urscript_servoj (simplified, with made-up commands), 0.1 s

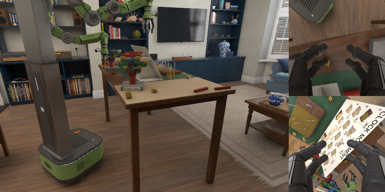R joints 28 39 66 9 118 150 -94, 570 -461 1200, 0 0 -100, -100 -6 0, 43, tips 18 -30 147, 18 29 147, -18 29 147, -18 -29 147. L joints -33 -5 50 54 136 124 32, 447 -41 914, -1 1 -100, 74 67 1, 40, tips 18 28 146, 18 -28 146, -18 -28 147, -18 28 147. Torso joints 830. Base. Camera -688 -1321 1158, 77 55 -33, 58 -81 -1
right: servoj([0.4941, 0.6771, 1.1473, 0.1648, 2.0583, 2.6252, -1.6372])
right: rq_move(168)
right: set_thumb([0.018, -0.030, 0.147])
right: set_index([0.018, 0.029, 0.147])
right: set_middle([-0.018, 0.029, 0.147])
right: set_ring([-0.018, -0.029, 0.147])
left: servoj([-0.5829, -0.0807, 0.8674, 0.9397, 2.3809, 2.1581, 0.5653])
left: rq_move(174)
left: set_thumb([0.018, 0.028, 0.146])
left: set_index([0.018, -0.028, 0.146])
left: set_middle([-0.018, -0.028, 0.147])
left: set_ring([-0.018, 0.028, 0.147])
set_torso([0.830])
set_base([0.000, 0.000, 0.0000])

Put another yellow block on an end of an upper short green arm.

right: servoj([0.4938, 0.6765, 1.1497, 0.1632, 2.0573, 2.6266, -1.6381])
right: set_thumb([0.018, -0.029, 0.147])
left: servoj([-0.6508, 0.1336, 0.6981, 0.8181, 2.4662, 2.0192, 0.6485])
left: set_middle([-0.018, -0.029, 0.147])
set_base([0.000, 0.000, -0.0002])
